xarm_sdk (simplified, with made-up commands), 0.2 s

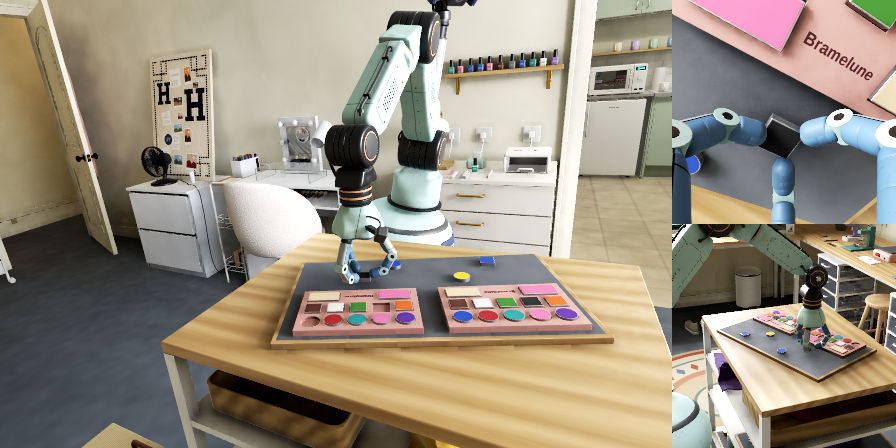R -10 -540 27, 0 0 -100, -94 -33 0, 29, tips 0 -23 132, 19 11 132, -19 11 132. Base. Camera 287 -1187 384, -44 84 -33, 89 44 -9
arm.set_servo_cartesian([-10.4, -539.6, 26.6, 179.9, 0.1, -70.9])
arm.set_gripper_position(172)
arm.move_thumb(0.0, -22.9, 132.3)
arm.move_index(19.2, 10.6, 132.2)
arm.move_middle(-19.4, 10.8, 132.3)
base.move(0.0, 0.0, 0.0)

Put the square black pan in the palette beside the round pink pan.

arm.set_servo_cartesian([2.8, -557.4, 38.6, 179.9, 0.1, -70.4])
arm.set_gripper_position(85)
arm.move_thumb(0.0, -19.1, 130.6)
arm.move_index(12.3, 7.7, 128.2)
arm.move_middle(-12.4, 6.9, 128.3)
base.move(0.0, 0.2, 0.0)
